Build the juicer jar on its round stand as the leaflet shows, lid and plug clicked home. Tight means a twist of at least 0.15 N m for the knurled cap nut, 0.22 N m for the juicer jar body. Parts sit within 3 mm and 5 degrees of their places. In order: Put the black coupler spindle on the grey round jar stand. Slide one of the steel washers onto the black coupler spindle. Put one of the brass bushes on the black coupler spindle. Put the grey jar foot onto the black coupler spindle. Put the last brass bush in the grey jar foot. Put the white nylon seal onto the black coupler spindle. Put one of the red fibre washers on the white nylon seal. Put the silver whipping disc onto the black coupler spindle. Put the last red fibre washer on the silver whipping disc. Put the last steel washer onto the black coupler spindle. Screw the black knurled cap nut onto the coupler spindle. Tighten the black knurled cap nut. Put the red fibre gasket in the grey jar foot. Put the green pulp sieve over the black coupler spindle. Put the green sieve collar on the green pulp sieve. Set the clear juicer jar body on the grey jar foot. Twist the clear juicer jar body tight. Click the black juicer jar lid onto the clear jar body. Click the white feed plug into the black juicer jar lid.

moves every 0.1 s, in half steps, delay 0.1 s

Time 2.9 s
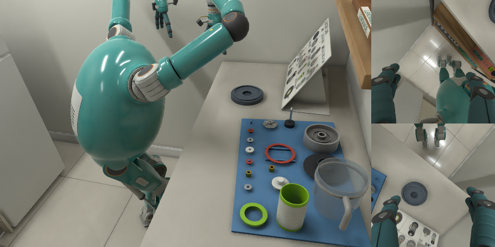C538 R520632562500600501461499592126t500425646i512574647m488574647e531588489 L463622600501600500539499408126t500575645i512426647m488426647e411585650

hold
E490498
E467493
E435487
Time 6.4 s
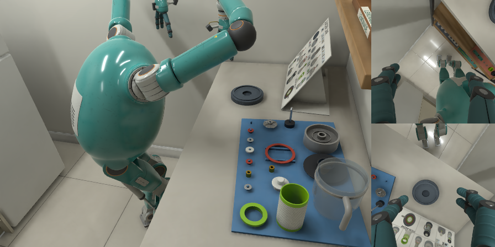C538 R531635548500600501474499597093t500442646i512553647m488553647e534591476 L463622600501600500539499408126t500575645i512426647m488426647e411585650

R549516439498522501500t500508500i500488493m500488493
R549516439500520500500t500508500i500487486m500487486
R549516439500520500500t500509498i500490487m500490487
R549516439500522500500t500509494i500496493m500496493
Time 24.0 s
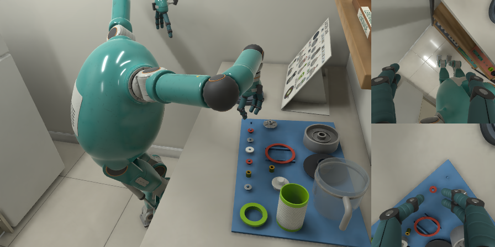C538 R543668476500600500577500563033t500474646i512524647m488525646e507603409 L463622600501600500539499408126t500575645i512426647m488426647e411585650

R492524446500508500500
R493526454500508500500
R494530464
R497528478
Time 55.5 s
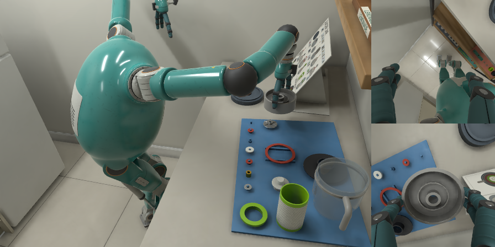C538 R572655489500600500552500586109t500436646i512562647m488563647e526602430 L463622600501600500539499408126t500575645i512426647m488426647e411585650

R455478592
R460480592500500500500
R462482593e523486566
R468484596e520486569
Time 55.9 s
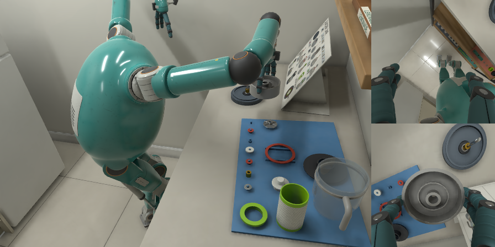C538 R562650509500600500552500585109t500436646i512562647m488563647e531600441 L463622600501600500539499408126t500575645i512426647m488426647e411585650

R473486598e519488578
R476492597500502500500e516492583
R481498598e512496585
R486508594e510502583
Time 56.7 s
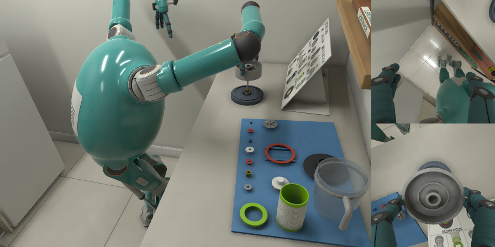C538 R553652545500600500553500585109t500436646i512562647m488563647e537599472 L463622601501600500539499408126t500575645i512426647m488426647e411585650

R500506500
R500504500
hold
R499500498
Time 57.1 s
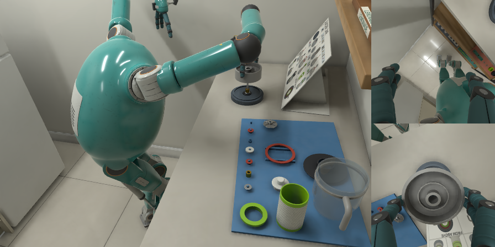C538 R553654545500600500553500585109t500436646i512562647m488563647e538600472 L463622600501600500539499408126t500575645i512426647m488426647e411585650

hold
hold
R500512500
R498530501497500499500
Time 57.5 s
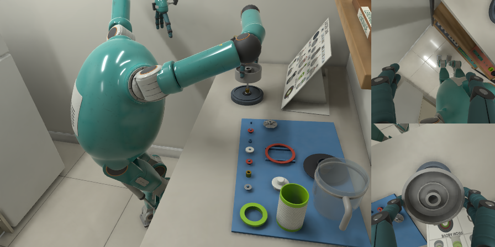C538 R553654545500600500553500585109t500436646i512562647m488563647e538600472 L463622600501600500539499408126t500575645i512426647m488426647e411585650

R497550503496500495500
R494564506495500491500
R491564505492500490500
R492550503494500489500
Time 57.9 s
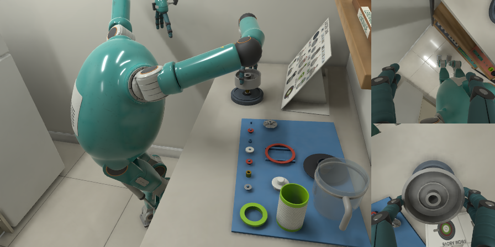C538 R553665546503600497553500585109t500436646i512562647m488563647e539604473 L463622600501600500539499408126t500575645i512426647m488426647e411585650

R496532501
R498518501499500498500e499498504
R502506499e499494503
R503500497
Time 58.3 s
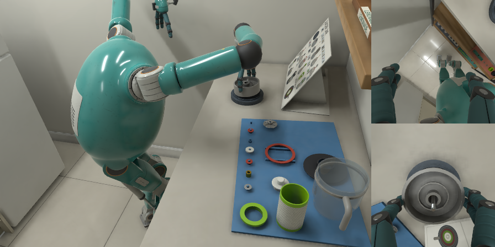C538 R552673546508600495553500585109t500436646i512562647m488563647e539606475 L463622600501600500539499408126t500575645i512426647m488426647e411585650

R505502496
R505502496
R505502496501500502500
R506498498503500503500
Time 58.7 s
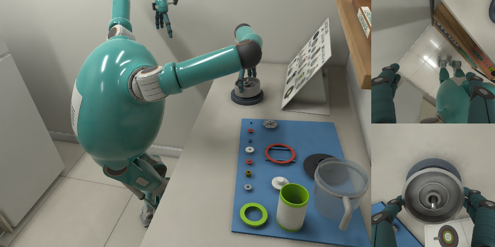C538 R553673545508600494553500585109t500436646i512562647m488563647e539606475 L463622600501600500539499408126t500575645i512426647m488426647e411585650

R506500498505500507500
R505500496505500509500
R503502497505500509500i500478502m500474502
R502502499505500509500
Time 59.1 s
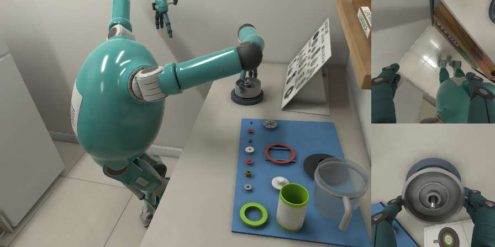C538 R553673545503600498553500585109t500436646i512562647m488563647e539608473 L463622600501600500539499408126t500575645i512426647m488426647e411585650

R498502501
R497500503
R497500503
hold
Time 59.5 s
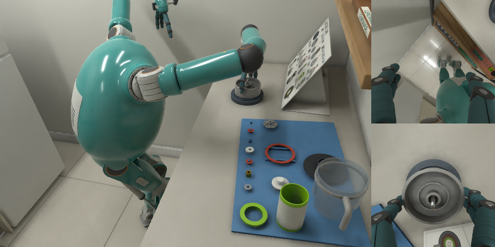C538 R553674545499600500553500585109t500436646i512562647m488563647e540609472 L463622600501600500539499408126t500575645i512426647m488426647e411585650

hold
R498504501
R498508501
R498510501
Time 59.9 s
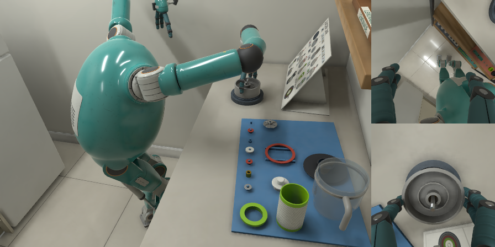C538 R553674545500600500553500585109t500436646i512562647m488563647e540609472 L463622600501600500539499408126t500575645i512426647m488426647e411585650

R500508500
hold
hold
R500502500t500523502i500484502m500480502
Rt500508501i500495501m500493501
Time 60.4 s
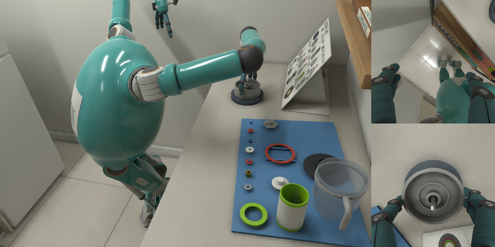C538 R553676546500600500553500585109t500436646i512562647m488563647e540610472 L463622600501600500539499408126t500575645i512426647m488426647e411585650

Rt500499500i500501500m500501500
Rt500498500i500502500m500502500
R500500500500500500500t500497500i500503500m500503500
Rt500497500i500504500m500504500
Rt500490499i500512498m500511498
Rt500492499i500510498
Rt500493499
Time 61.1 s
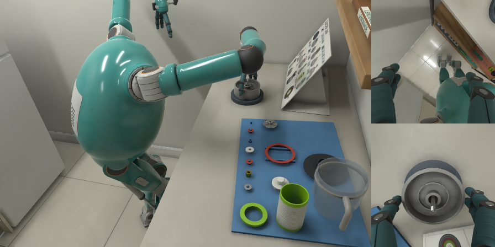C538 R553676545500600500553500585126t500426645i512573646m488573646e540610472 L463622600501600500539499408126t500575645i512426647m488426647e411585650

Rt500497499
Rm500501500
hold
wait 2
R500482500t500512502i500493502m500493502
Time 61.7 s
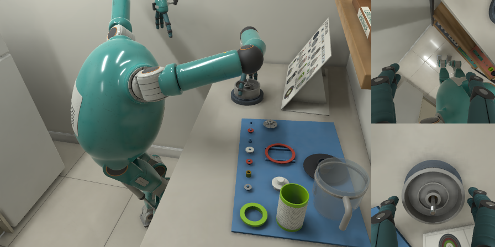C538 R553676546500600500553500585126t500422644i512576645m488577645e540610472 L463622600501600500539499408126t500575645i512426647m488426647e411585650

R499460498t500514502i500489502m500489502
R497440486t500514501i500488501m500490501
R495432468t500509500i500488500m500488500
R490448434t500506500i500489500m500489500e487466432
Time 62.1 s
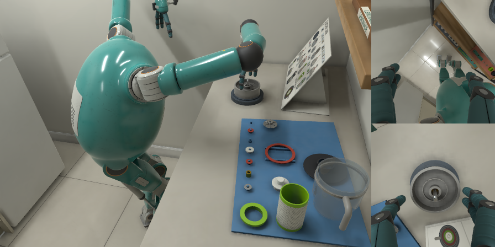C538 R552666543500600500553500585110t500437646i512564647m488566647e539606470 L463622600501600500539499408126t500575645i512426647m488426647e411585650

R484472406t500504500i500489500m500488500
R482488392t500504500i500488500m500488500
R481494390t500505500i500489500m500488500
R482498392499498503500t500507499i500489500m500488500
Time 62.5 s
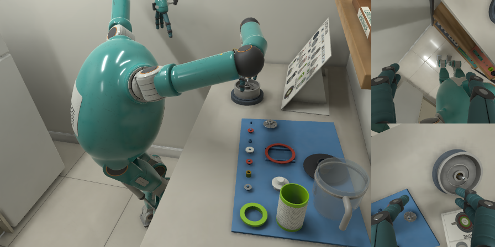C538 R549660523500600501553499585090t500443646i512550647m488551647e536602452 L463622600501600500539499408126t500575645i512426647m488426647e411585650

R482500394t500508499i500488500m500488500
R482504392t500509500i500488500m500488500
R482506392t500509500i500488500m500488500
R482506392t500509500i500488500m500488500
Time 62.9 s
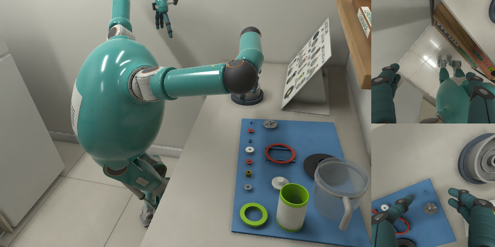C538 R545661496500600500552500585063t500455646i512534647m488534647e522602424 L463622600501600500539499408126t500575645i512426647m488426647e411585650

R482508392500498500500t500509500i500488500m500488500
R482510392t500512500i500494500m500495500
R482510392t500512500i500495500m500495500
R482512392t500512500i500497500
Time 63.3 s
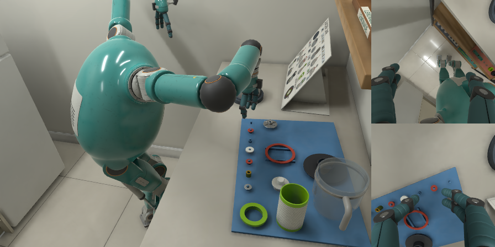C538 R541663472500600501552499586039t500468646i512524647m488525647e504602406 L463622600501600500539499408126t500575645i512426647m488426647e411585650

R482514392t500503499i500496499m500496499
R484516393t500512497i500489497m500488497e409502457
R482518394t500502500i500498500m500498500e412506465
R482520394500498500500t500511497i500493498m500493498
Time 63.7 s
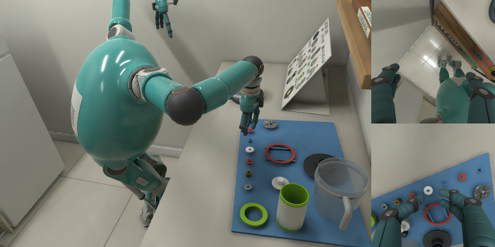C538 R537666448500600501552499586021t500478644i512517645m488517645e483602396 L463622600501600500539499408126t500575645i512426647m488426647e411585650

R482522394t500499501i500505501m500505501
R483528396
R483534402498500501500
R488538428e465504495
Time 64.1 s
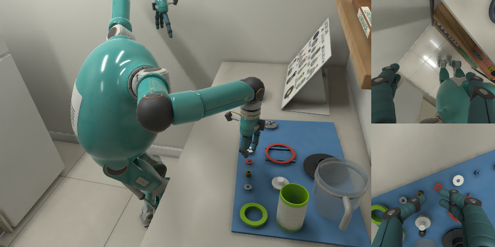C538 R534673426500600501551499586026t500478645i512520646m488520646e467601394 L463622600501600500539499408126t500575645i512426647m488426647e411585650

R493538456
R498528482
R498516494
hold
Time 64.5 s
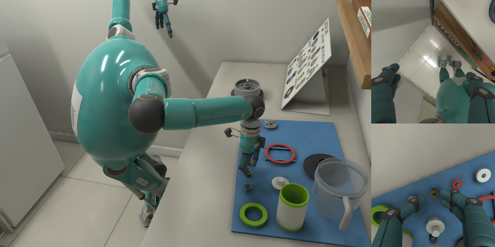C538 R533679419500600500551500586027t500477645i512521646m488521646e465601393 L463622600501600500539499408126t500575645i512426647m488426647e411585650

R501504502
hold
hold
hold
R502510499
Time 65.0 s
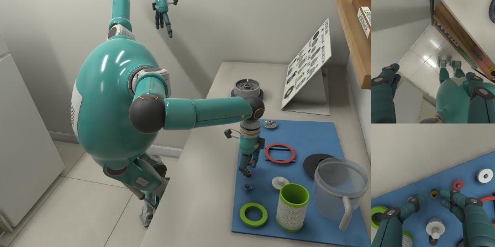C538 R533680420500600500551500586027t500477645i512521646m488521646e465601393 L463622600501600500539499408126t500575645i512426647m488426647e411585650

R502522499
R502524499
R502520499
R500510500
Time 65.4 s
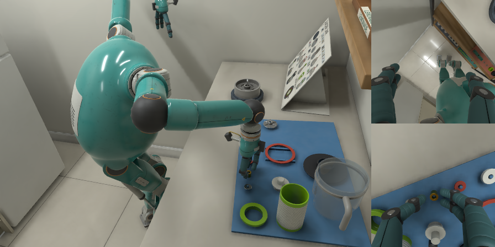C538 R533683420500600500551500586027t500477645i512521646m488521646e467601393 L463622600501600500539499408126t500575645i512426647m488426647e411585650

hold
hold
hold
Rt500504500i500496500m500496500
hold
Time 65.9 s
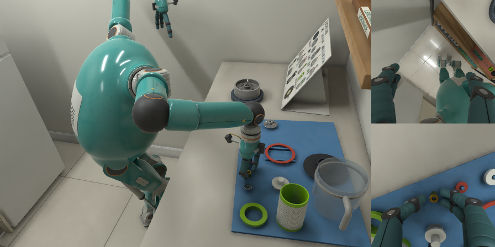C538 R533684420500600500551500586026t500478645i512521646m488521646e467601394 L463622600501600500539499408126t500575645i512426647m488426647e411585650

Rt500504500i500496500m500496500
Rt500504500i500496500m500496500
Rt500504500i500496500m500496500
Rt500504500i500496500m500496500
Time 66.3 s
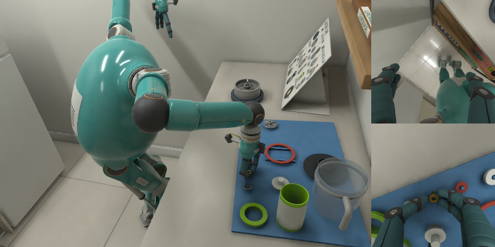C538 R533684420500600500551500586017t500482645i512517646m488517646e467601394 L463622600501600500539499408126t500575645i512426647m488426647e411585650

Rt500504500i500496500m500496500
Rt500504500i500496500m500496500
Rt500499500i500496500m500499500
Rt500501500i500499500
